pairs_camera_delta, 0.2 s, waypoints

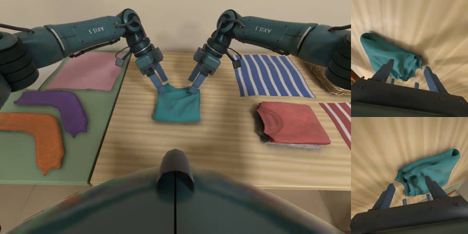R 60 -118 584, -47 68 56, -4 62 -79, 76. L -44 -118 583, 45 70 55, 4 -63 77, 76. Base. Head 0 52. Camera 428, 0 -62 -79

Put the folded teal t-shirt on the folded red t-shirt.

R: position x=+0 y=+0 z=+2 rotation rx=+0.1 ry=+0.0 rz=+0.0 | L: position x=-1 y=+0 z=+4 | base forward=+0 left=+0 turn_left=+0.0 | head pan=+0.1 tilt=+0.0
